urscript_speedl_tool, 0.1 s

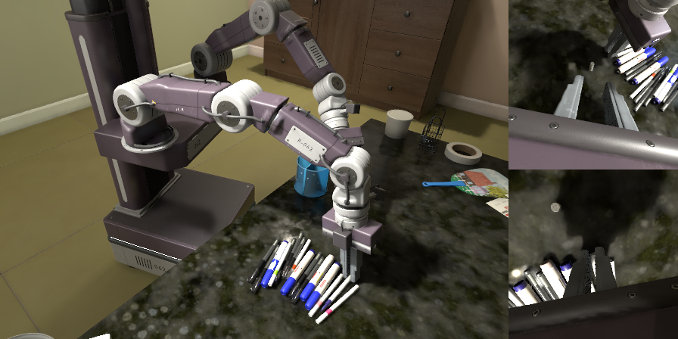R 216 618 494, 13 98 -13, 71 -19 -68, 8. L 229 513 669, 12 67 -74, -99 0 -16, 30. Camera 633, 0 57 82, 100 0 0

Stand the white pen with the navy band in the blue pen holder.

speedl(in_tool([0.004, 0.003, -0.008, 0.00, 0.00, 0.00]), a=5) # right
rq_move(238) # right
speedl(in_tool([0.000, -0.002, 0.010, 0.00, 0.00, 0.00]), a=5) # left
rq_move(185) # left
